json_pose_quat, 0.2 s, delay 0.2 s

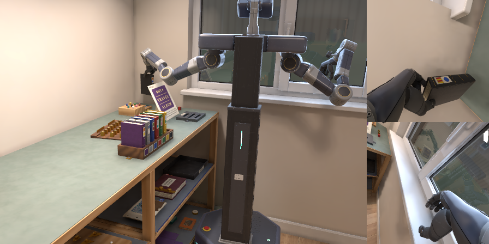R 323 -414 291, 14 0 -99, 78 62 11, 50, tips 15 14 124, 21 79 125, 4 79 125, -13 80 122, -27 82 109. L 439 765 224, 28 58 -76, -90 43 0, 14, tips 15 -26 124, 15 -67 125, 7 -45 63, -10 -42 56, -22 -41 51. Base. Camera -1854 -176 590, 92 27 -28, 28 -96 2
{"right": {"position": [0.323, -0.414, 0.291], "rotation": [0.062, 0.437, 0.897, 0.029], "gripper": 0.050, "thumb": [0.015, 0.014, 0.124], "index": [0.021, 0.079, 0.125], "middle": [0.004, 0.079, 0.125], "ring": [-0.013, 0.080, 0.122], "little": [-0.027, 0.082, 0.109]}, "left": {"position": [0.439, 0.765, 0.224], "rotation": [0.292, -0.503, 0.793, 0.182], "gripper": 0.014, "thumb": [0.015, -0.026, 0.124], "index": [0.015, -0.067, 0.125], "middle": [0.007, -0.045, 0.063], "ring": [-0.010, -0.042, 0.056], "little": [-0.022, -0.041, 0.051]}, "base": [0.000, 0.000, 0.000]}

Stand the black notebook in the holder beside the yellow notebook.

{"right": {"index": [0.021, 0.080, 0.125]}, "left": {"position": [0.436, 0.760, 0.240], "rotation": [0.291, -0.503, 0.793, 0.181], "gripper": 0.000, "thumb": [0.018, -0.057, 0.112], "index": [0.020, -0.036, 0.112], "ring": [-0.011, -0.042, 0.056], "little": [-0.021, -0.041, 0.051]}}
